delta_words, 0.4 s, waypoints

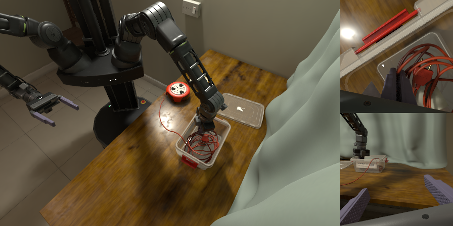R -461 584 422, 89 12 -44, -41 -23 -88, 110. L 155 718 422, 0 99 12, 20 12 -97, 4. Camera 742, 0 80 59, 100 0 0

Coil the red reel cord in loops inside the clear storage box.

R right 0 tipaway 0 L left 1 up 1 near 23 tipnear 4 tipleft 1 close 4
